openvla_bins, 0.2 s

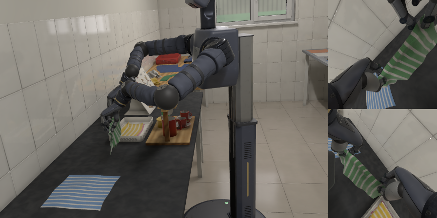R -245 10 1626, 8 95 31, -96 15 -22, 0, tips 19 44 122, 24 58 126, 10 56 126, -10 43 56, -22 42 51. L -248 99 1469, 4 99 14, 98 -2 -18, 0, tips 16 -45 122, 22 -58 125, 8 -56 125, -10 -43 56, -22 -41 51. Base. Camera 706, -8 -95 -31

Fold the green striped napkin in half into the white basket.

130 125 132 128 126 127 0 128 128 128 128 128 128 128 128 128 128 128 128 128 128 128 132 123 131 122 124 129 0 128 128 128 128 128 128 128 128 128 128 128 128 128 128 128 128 128 128
